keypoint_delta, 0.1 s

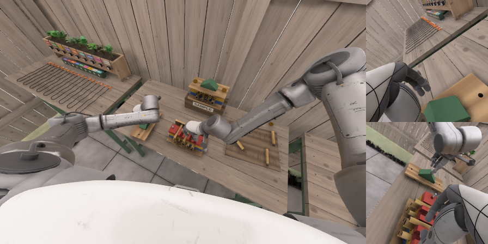R 41 618 308, 0 100 0, -80 0 60, 7, tips 17 34 122, 19 68 124, 7 47 80, -11 44 71. L -267 675 492, -4 100 1, 93 4 -38, 63, tips 12 -11 134, 25 -91 135, 7 -90 136, -11 -43 71. Base. Camera 769, 0 83 55, 100 0 0

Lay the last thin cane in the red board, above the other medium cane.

R564498502497499492501499509t500500500i500500500m500500500r500500500 L501499500505501498497501502t500500500m500499500r500500500 B500500500
